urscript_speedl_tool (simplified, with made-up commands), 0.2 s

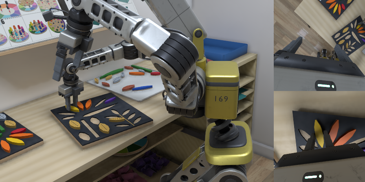R -349 629 1371, -13 99 11, 64 0 77, 29. L -217 282 874, -39 91 12, 28 0 96, 110. Base. Camera 668, -3 38 92, 100 7 0

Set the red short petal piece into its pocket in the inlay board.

right: speedl(in_tool([0.012, 0.025, -0.082, 0.00, 0.00, 0.00]), a=5)
right: rq_move(187)
left: speedl(in_tool([0.000, 0.000, 0.000, 0.00, 0.00, 0.00]), a=5)
left: rq_move(0)
set_base([0.000, 0.000, 0.00])
